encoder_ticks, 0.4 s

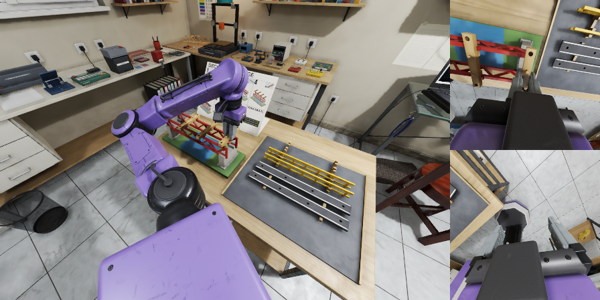R joints 162 56 44 115 90 115 -173, 397 -256 243, 0 0 -100, -1 -100 0, 94. L joints 96 108 110 127 -16 -146 107, 304 441 174, 0 0 -100, 45 -90 0, 15. Torso joints 632. Head 62 47. Camera 87 71 548, 32 60 -73, 88 -47 0
3889,2688,2549,3360,3074,3355,84,94,3145,3272,3300,3495,1861,388,3268,15,632,2754,2582

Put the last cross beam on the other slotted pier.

3890,2688,2549,3361,3074,3355,85,94,3160,3295,3269,3503,1830,406,3233,0,632,2752,2582
